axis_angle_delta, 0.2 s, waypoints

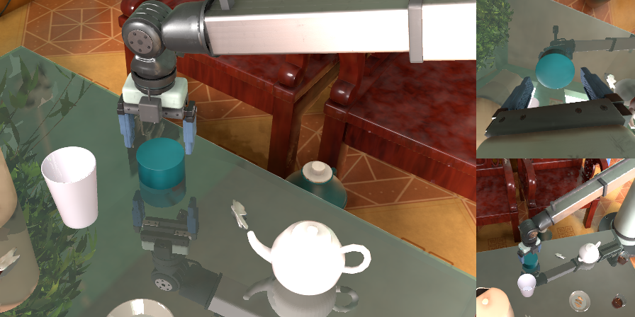R 341 -919 537, 0 0 -100, -46 89 0, 94. Camera 899 -381 1225, -60 -40 -69, -58 81 3

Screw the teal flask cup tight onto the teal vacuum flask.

position: 0.0 -0.1 -1.8
